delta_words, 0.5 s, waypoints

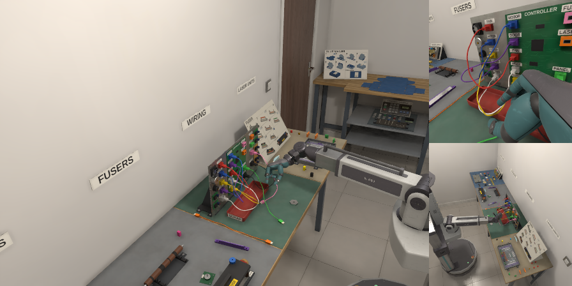R 225 978 1372, -30 69 -66, -94 -10 33, 11, tips 15 26 122, 15 68 123, 7 36 87, -9 31 79, -18 32 71. Base. Camera 1964, -3 47 88, 100 6 0

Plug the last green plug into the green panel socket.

R right 6 down 20 near 80 tipaway 6 ccw 33 tipright 6t500500500i500500500m500500500r500500499l500500501 B500500500
